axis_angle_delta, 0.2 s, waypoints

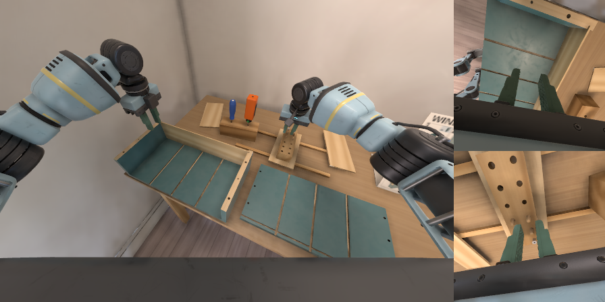R 685 -274 107, 15 -6 -99, 40 92 0, 21. L 602 259 218, 1 0 -100, 94 -35 0, 30. Base. Head 0 50. Camera 184 0 565, 64 0 -77, 0 -100 0

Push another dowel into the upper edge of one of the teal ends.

right position: 0.2 -0.2 -0.5; rotation: -0.66 -0.26 -0.71 0.7
left position: 0.0 0.0 0.0
base: 0.0 0.0 0.0
